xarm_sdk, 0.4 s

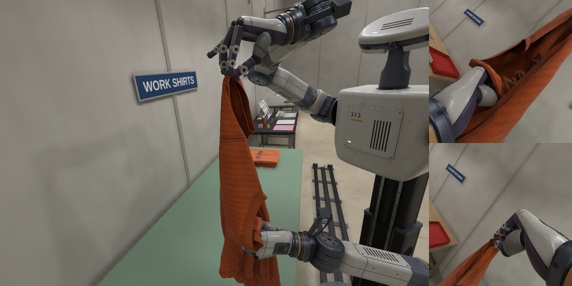R 625 18 801, 64 -9 -77, 76 -11 64, 0, tips 15 31 123, 21 45 124, 3 43 124, -12 47 121, -28 88 110. L 624 5 416, 40 -91 12, -87 -42 -26, 0, tips 14 -40 125, 22 -51 126, 5 -50 126, -12 -47 122, -27 -49 109. Base. Camera 804 400 795, -31 -89 -33, -93 36 -11
right.set_servo_cartesian([625.2, 18.0, 800.6, 140.0, -0.3, 81.7])
right.set_gripper_position(0)
right.move_thumb(15.0, 31.3, 123.0)
right.move_index(21.2, 45.3, 124.0)
right.move_middle(3.4, 42.9, 123.6)
right.move_ring(-12.4, 46.9, 121.3)
right.move_little(-27.6, 87.5, 109.7)
left.set_servo_cartesian([623.7, 5.1, 415.8, -65.1, -73.4, 179.8])
left.set_gripper_position(0)
left.move_thumb(14.4, -39.6, 125.1)
left.move_index(21.9, -50.5, 125.8)
left.move_middle(4.8, -49.7, 126.1)
left.move_ring(-12.5, -47.0, 121.9)
left.move_little(-27.2, -49.2, 108.7)
base.move(0.0, 0.0, 0.0)

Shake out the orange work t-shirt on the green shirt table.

right.set_servo_cartesian([644.1, -20.1, 785.8, 140.0, -0.3, 82.9])
right.move_thumb(18.8, 57.7, 112.2)
right.move_index(19.1, 30.3, 115.7)
right.move_middle(4.9, 37.9, 120.8)
right.move_ring(-12.4, 47.2, 121.1)
right.move_little(-27.2, 88.8, 109.7)
left.set_servo_cartesian([594.9, -26.0, 453.9, -72.4, -67.6, 174.8])
left.move_thumb(19.0, -75.0, 106.7)
left.move_index(18.6, -30.4, 116.2)
left.move_middle(4.9, -39.3, 120.2)
left.move_ring(-12.4, -47.7, 121.9)
left.move_little(-27.1, -49.7, 109.2)
